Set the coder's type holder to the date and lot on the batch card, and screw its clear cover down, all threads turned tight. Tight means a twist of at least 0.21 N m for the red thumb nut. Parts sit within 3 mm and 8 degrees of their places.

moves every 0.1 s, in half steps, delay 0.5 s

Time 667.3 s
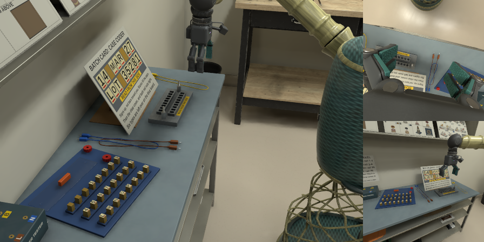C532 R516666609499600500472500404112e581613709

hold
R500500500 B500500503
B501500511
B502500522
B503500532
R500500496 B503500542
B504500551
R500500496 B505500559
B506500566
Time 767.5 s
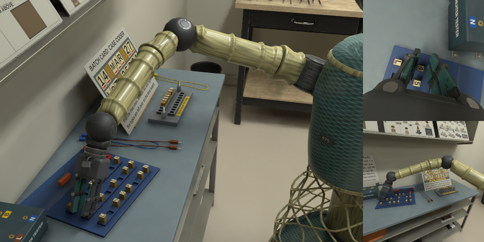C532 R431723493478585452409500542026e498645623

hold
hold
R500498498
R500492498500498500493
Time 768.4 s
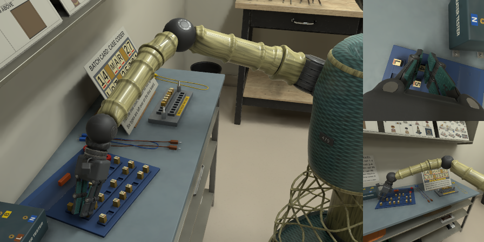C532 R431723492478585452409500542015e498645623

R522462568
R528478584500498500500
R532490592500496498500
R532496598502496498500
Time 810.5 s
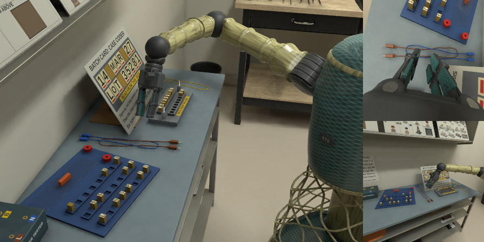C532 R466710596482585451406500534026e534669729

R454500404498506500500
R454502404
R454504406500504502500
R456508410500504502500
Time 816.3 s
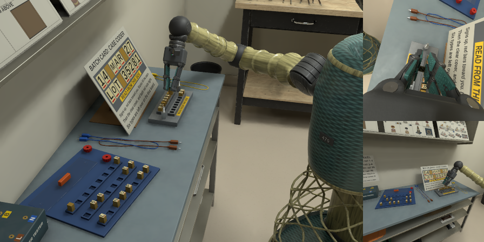C532 R492706648485584448404499526015e571724748

R502524502
R500512500
hold
hold
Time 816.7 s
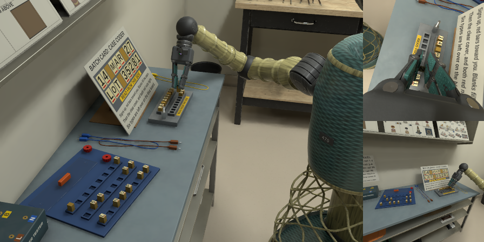C532 R498714659486584448403500526015e583736748

hold
hold
R500500498
R500502496500498500500
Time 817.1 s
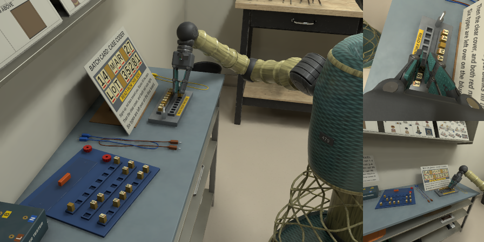C532 R498717659486584448403500526015e585737748

R500506496
R502508498
R502510500
R500510500
R500510498
R502510498
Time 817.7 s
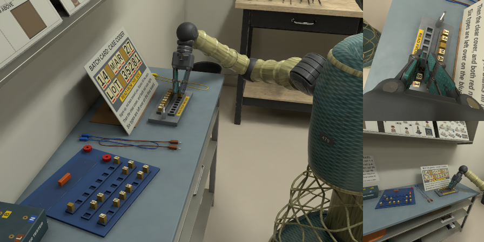C532 R498718659487584448403500525015e585737748

R502508500
hold
hold
R500502500500500500510
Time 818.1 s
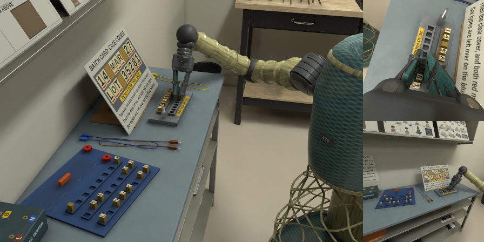C532 R498720659487584448403500525015e586738748

R500502500500500500508
hold
hold
R500498498
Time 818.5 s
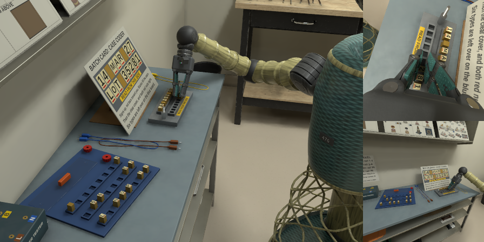C532 R498721659487584448403500525015e587739748

R500488498
R498472496500500500503
R498452492
R494446478
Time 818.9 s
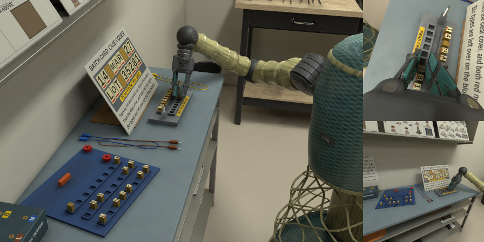C532 R498721659487584448403500525023e587739748

R484458456
R474474432
R466490412500502500500
R463498402
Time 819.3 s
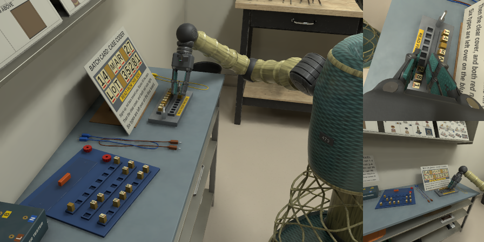C532 R498715658487584448403500525026e583735748

R461500398500504502500
R461500398
R461500398498504502500
R461502398498506502500
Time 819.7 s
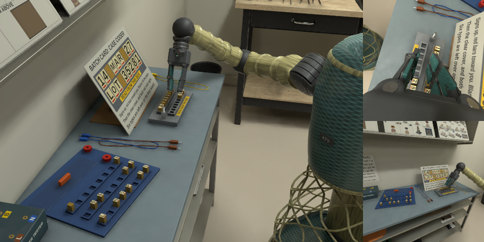C532 R492709644487585449403500525026e571722748

R462502398
R463500398498504502500
R460500398498506502500
R461500398
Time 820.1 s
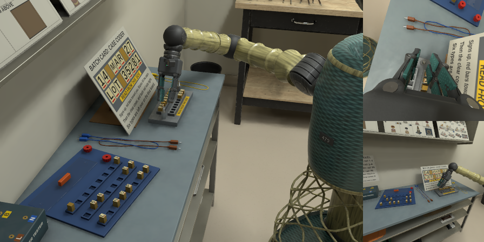C532 R483709622485585449404500527026e555700745

R460500398498504500500
R461500396498504500500
R461502396498504502500
R460502398498504502500
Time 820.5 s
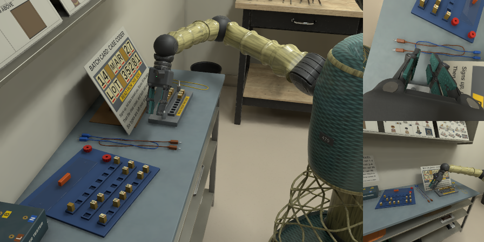C532 R475710600483585450405500531026e539675734

R461500398498506502500
R461500396
R463500396498504502500
R461500396498504502500
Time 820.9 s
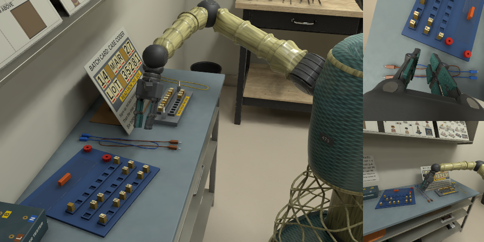C532 R466710577482585450406500533026e525654715

R461502398500504502500
R461500398500506502500
R461500398
R461500398498504502500
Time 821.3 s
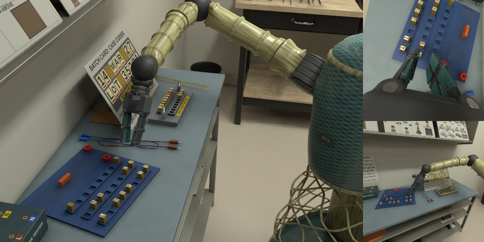C532 R457710555481585451407500536026e514642692

R461502396498504502500
R463504398498504502500
R462510406
R466516418
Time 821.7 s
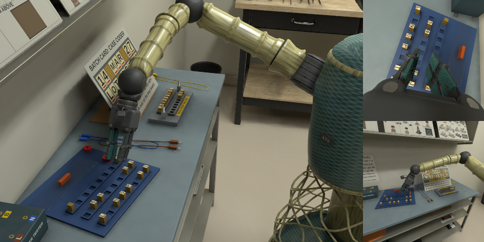C532 R448710533479585452408499539026e506637668

R474526434
R482528456
R490522480
R496516494
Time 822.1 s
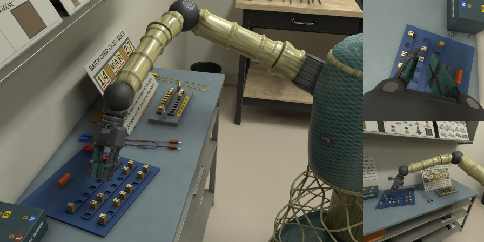C532 R439712511478585452409499541026e501638645

hold
hold
hold
hold
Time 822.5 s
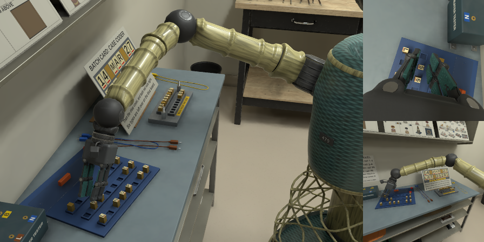C532 R435717500477585452409499541026e499642633

R500500500
hold
hold
R500508502500502498500
R498518502
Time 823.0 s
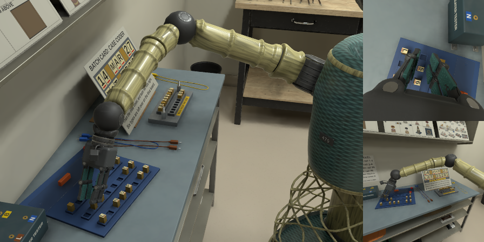C532 R435718500477584452409499541026e499643633

R498524502
R500522500
R500514500
R500508500
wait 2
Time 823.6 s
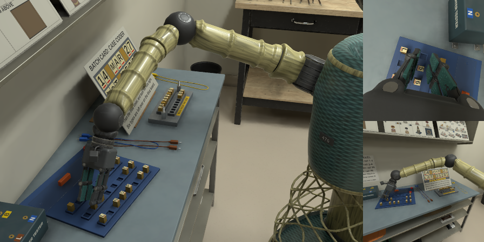C532 R435721500477585452409500542026e498644633

R502498500500500500483
hold
R500500500
hold
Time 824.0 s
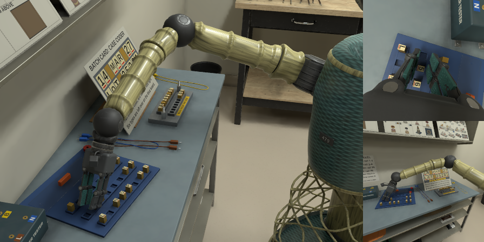C532 R434724501477585452409500542026e498645633

R500498498
R500492498500500500493
R502482500
R502464502
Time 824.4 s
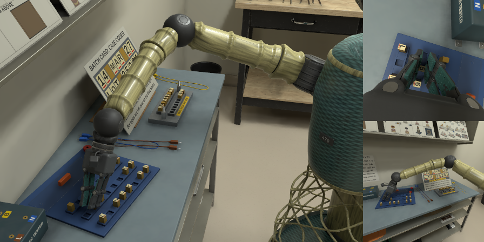C532 R435724501477585452409500542015e498645633

R504450508
R510444524
R518448544
R528464566
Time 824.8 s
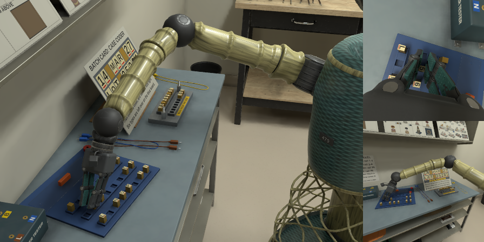C532 R434723501478585452409500542015e498645633

R534482584502498500500
R538492594502496498500
R538494598502496498500
R540496596500496498500
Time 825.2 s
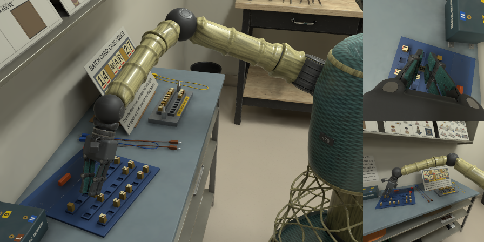C532 R437711506477584452409500542015e500639640

R540496596500496498500
R539498598502494498500
R539498598
R539496598502496498500
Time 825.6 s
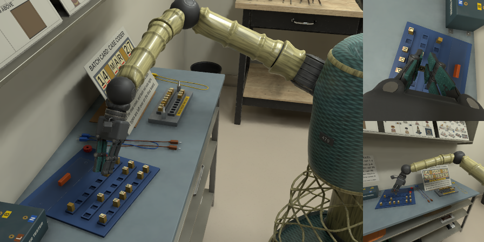C532 R444709526478585451409499541015e504637661

R540496596502496498500
R540498596502496498500
R540496596500496500500
R538496598500496500500
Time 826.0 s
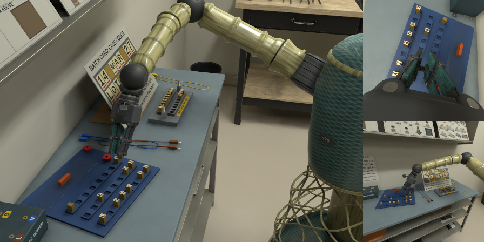C532 R453708547480584451407500538015e511640685

R540496598502494498500
R540496598
R540496596502496498500
R540498598502496500500
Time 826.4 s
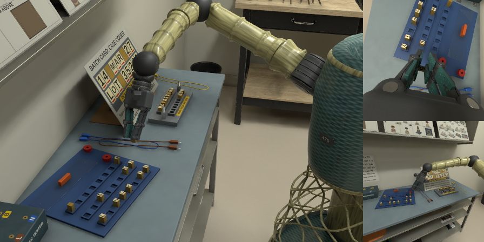C532 R462707568481584450406500535015e520649707

R538498596502496500500
R540496596502496498500
R540496596502496498500
R540496596502496498500
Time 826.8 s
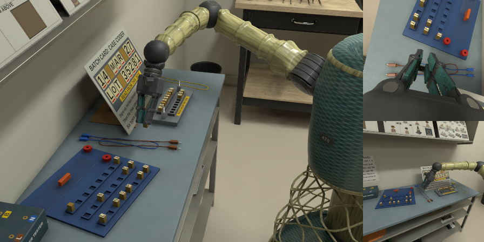C532 R471706590483584449405500532015e533665727

R540496596502494498500
R539498598
R539498598502496498500
R539502598502496498500
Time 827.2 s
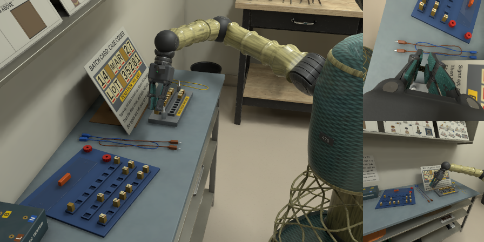C532 R479706612484584449405500530015e547689741

R538508594
R534520582502498498500e562568508
R528530568e566540516
R518538544e554524514
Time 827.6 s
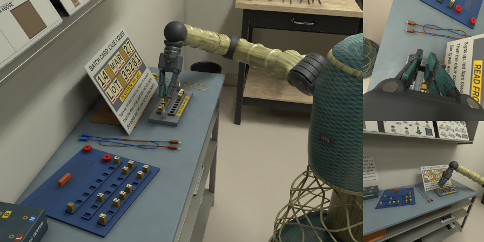C532 R488705633485584448404500527015e561713746

R510542524e540522508
R504534510
R502522504
R502510500
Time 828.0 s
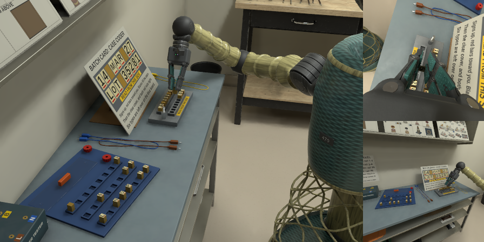C532 R495709651486584448403500526015e576728748

hold
hold
hold
hold
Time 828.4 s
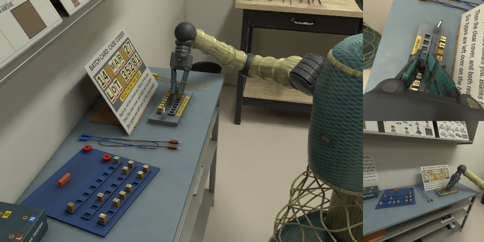C532 R497717655487585448403501525015e582732749

R500500498
R500502496498498502500
R500506496
R502508498
R502510498
R502510498
R500510498
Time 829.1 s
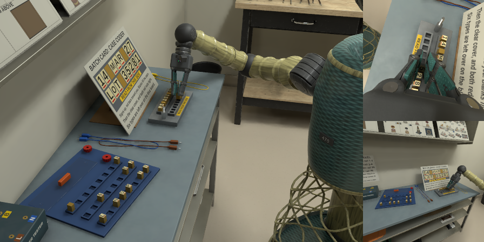C532 R497718654487585448403500525015e582732749

R500510498
R500508498
R500504498500500502500
hold
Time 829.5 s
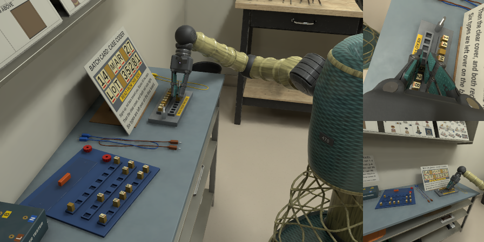C532 R497719654487584448403500525015e583733749

hold
R500500500
hold
hold
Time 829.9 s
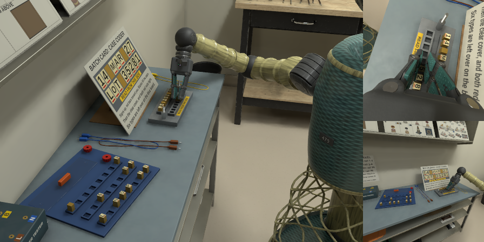C532 R497721654487584448403500525015e584734749

hold
hold
hold
hold
hold
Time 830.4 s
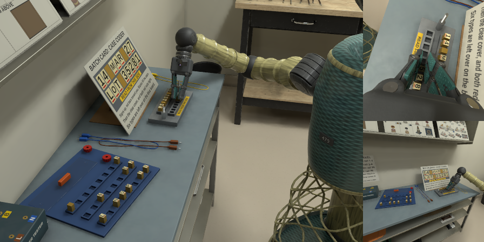C532 R497721654486584448403499525015e584734749

R500500500500500500510
R500500500500500500508
hold
R502500498
hold
R500492498
R500480496500500500503
R498460492
R494446486
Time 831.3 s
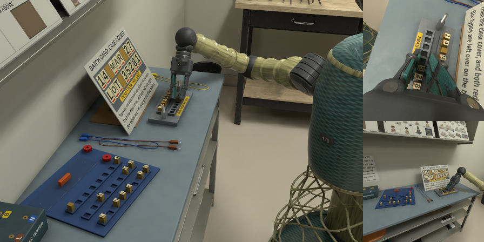C532 R497721654486584448403500525023e584734749

R482452466
R472470442
R460486420500502500500
R452496408500506500500
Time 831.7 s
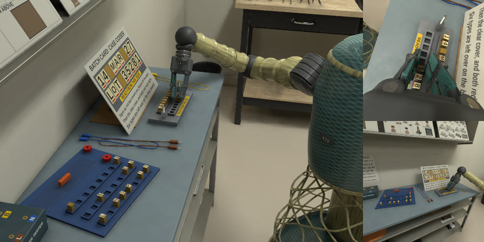C532 R497718654486584448403499525026e582732749

R451500402500506500500
R451500402500506502500
R450500402500508502500
R450502402498508502500
